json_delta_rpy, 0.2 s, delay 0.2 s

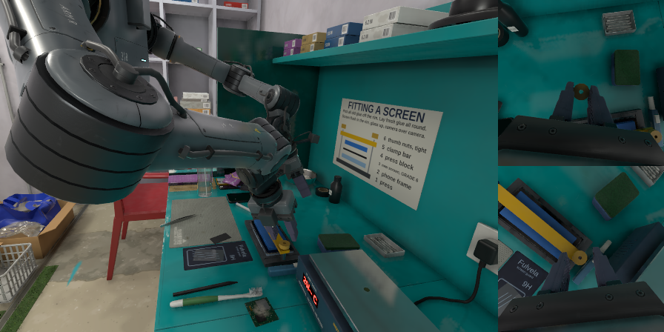R 456 -159 835, 39 24 -89, 84 -48 24, 40. L 548 9 877, 50 1 -87, -12 -99 -9, 26. Base. Camera 319 -706 1185, 8 95 -31, 100 -7 4

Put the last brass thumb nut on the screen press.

{"right": {"position": {"x": 0.6, "y": 2.1, "z": -5.1}, "rotation": {"roll": -6.3, "pitch": 7.7, "yaw": 18.2}}, "left": {"position": {"x": -44.2, "y": 8.6, "z": -14.3}, "rotation": {"roll": -2.2, "pitch": -0.3, "yaw": -0.5}, "grip": 0.00}}
